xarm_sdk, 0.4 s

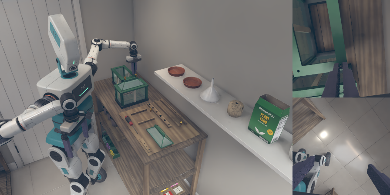R 320 -349 342, 0 0 -100, 0 -100 0, 128. L 202 701 189, 0 0 -100, 67 74 -1, 8. Base. Camera 888 -999 1159, -26 79 -56, 95 32 0
right.set_servo_cartesian([320.1, -348.9, 342.1, 180.0, 0.0, 0.0])
right.set_gripper_position(850)
left.set_servo_cartesian([202.2, 701.3, 188.8, -179.7, 0.0, 137.6])
left.set_gripper_position(52)
base.move(0.0, 0.0, 0.0)

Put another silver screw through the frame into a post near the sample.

right.set_servo_cartesian([320.3, -348.9, 342.0, 180.0, 0.0, 0.0])
left.set_servo_cartesian([203.7, 701.4, 181.0, -177.5, -0.1, 138.1])
left.set_gripper_position(2)
